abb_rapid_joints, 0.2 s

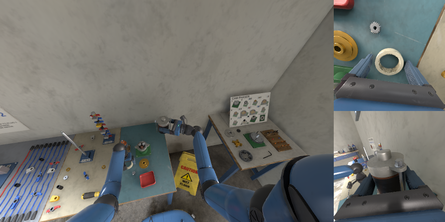R joints 8 12 86 82 -69 99, 616 -85 308, 49 87 -9, 87 -50 0, 75. L joints -1 16 64 0 -80 1, 523 210 20, 0 0 -100, 0 100 0, 88. Torso joints 790. Base. Camera 113 -15 939, 70 -13 -70, -19 -98 0
T_ROB_R: MoveAbsJ [8.3,11.6,85.6,82.0,-69.5,99.4], vmax, fine, tool0;
T_ROB_R: g_MoveTo 75.2;
T_ROB_L: MoveAbsJ [-0.7,16.1,63.9,0.0,-80.1,0.9], vmax, fine, tool0;
T_ROB_L: g_MoveTo 87.6;
Set_torso [789.5];
Set_base [0.0,0.0,0.0];

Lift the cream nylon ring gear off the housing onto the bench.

T_ROB_R: MoveAbsJ [8.3,11.3,86.1,82.3,-69.5,99.4], vmax, fine, tool0;
T_ROB_R: g_MoveTo 65.2;
T_ROB_L: MoveAbsJ [-0.8,15.3,67.3,0.0,-82.7,1.0], vmax, fine, tool0;
